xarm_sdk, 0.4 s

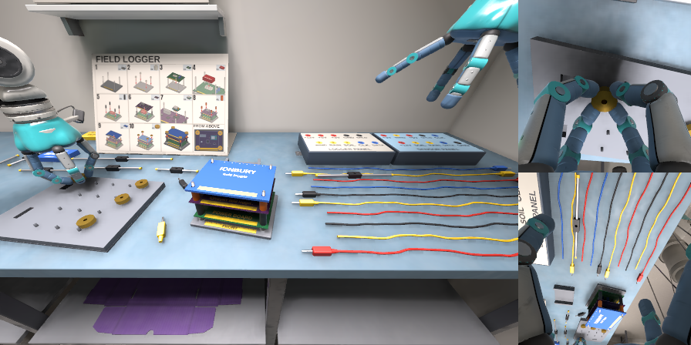R 473 -300 205, -2 15 -99, -82 56 10, 116, tips 0 -65 123, 96 0 109, 0 65 123, -96 0 109. L 473 401 43, -1 1 -100, 79 -62 -1, 18, tips 0 16 122, 16 0 122, 0 -15 122, -15 0 122. Base. Head 0 34. Camera 165 0 264, 82 0 -57, 0 -100 0
right.set_servo_cartesian([472.6, -300.0, 205.3, 174.0, 6.5, -124.8])
right.set_gripper_position(781)
right.move_thumb(0.0, -64.6, 123.4)
right.move_index(96.0, 0.0, 108.6)
right.move_middle(0.0, 64.7, 123.0)
right.move_ring(-96.0, 0.0, 108.6)
left.set_servo_cartesian([473.4, 401.1, 42.6, -179.5, 0.0, 51.8])
left.set_gripper_position(119)
left.move_thumb(0.0, 15.9, 122.3)
left.move_index(16.4, 0.0, 122.4)
left.move_middle(0.0, -15.2, 121.9)
left.move_ring(-14.8, 0.0, 121.8)
base.move(0.0, 0.0, 0.0)
head.move(0.1, 34.4)

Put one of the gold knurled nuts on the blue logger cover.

right.set_servo_cartesian([472.2, -300.2, 205.4, 174.0, 6.6, -124.8])
right.set_gripper_position(780)
right.move_index(96.1, 0.0, 108.5)
right.move_middle(0.0, 64.4, 122.9)
right.move_ring(-96.1, 0.0, 108.5)
left.set_servo_cartesian([472.0, 377.8, 121.5, -179.5, -0.1, 58.0])
left.set_gripper_position(20)
left.move_thumb(0.0, 3.2, 115.8)
left.move_index(-2.3, 0.0, 111.9)
left.move_middle(0.0, 2.5, 111.7)
left.move_ring(1.9, 0.0, 113.0)
